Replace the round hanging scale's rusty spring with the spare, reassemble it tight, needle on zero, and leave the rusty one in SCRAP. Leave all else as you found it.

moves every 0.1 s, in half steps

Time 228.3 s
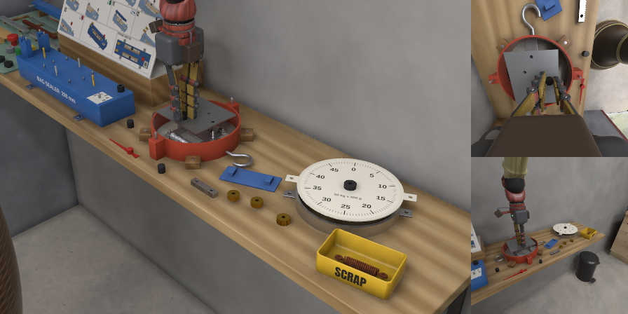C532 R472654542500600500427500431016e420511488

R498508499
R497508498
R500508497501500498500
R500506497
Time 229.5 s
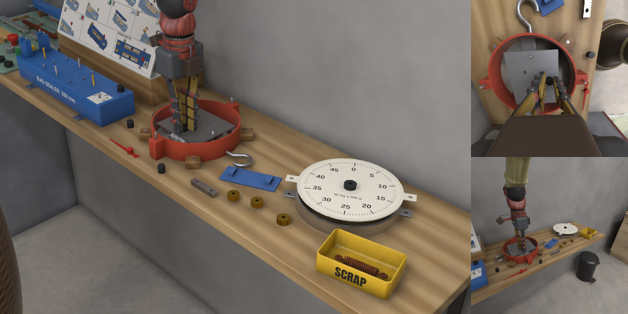C532 R472662542500600500427500431016e422515490

R500508500
R498508499
R500504497
hold
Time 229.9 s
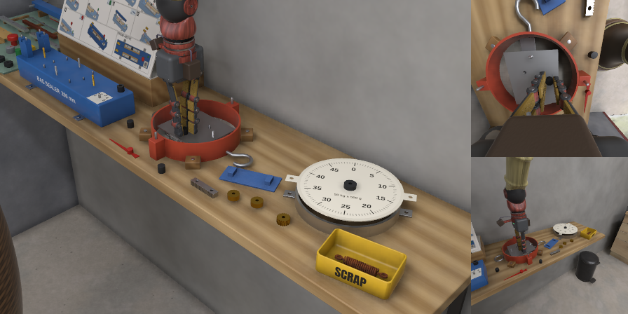C532 R472664542500600500427501431016e423516490

hold
R498498499500500500510
hold
hold
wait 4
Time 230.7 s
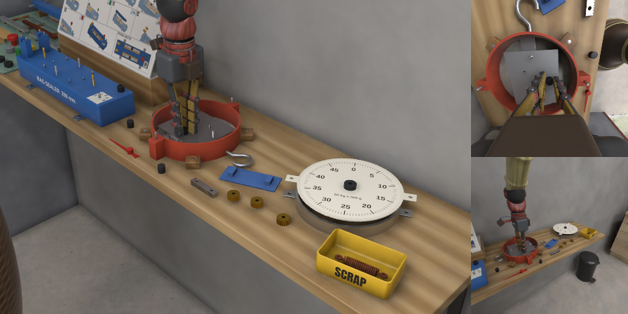C532 R472664543500600500427501431018e423517491

hold
hold
hold
R498496496
hold
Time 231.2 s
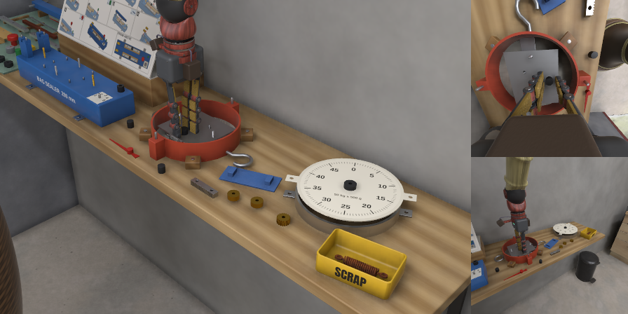C532 R472664542500600500427501431026e423517491

hold
hold
R501478498
R501460498
R501444498
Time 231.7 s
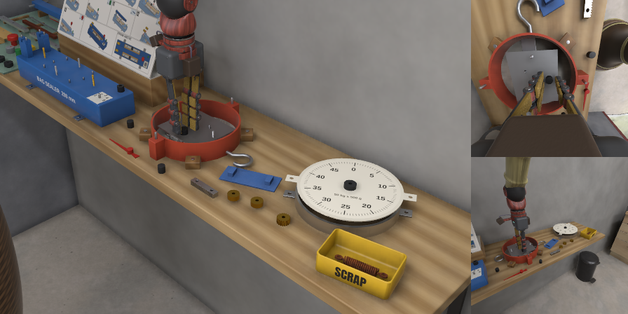C532 R472660542500600500427501431026e422514489

R500446493500496500500
R510454475500478500500
R523466457499454502506
R529480445499426502500
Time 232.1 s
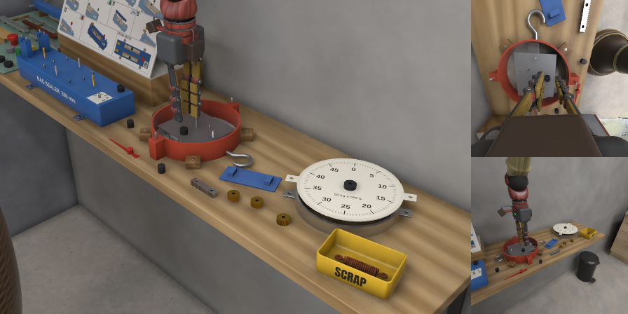C532 R474651538501600500439501421026e420508484

R529488445500404500500
R526496445500394500500
R527494448500392500500
R525496447500390500500
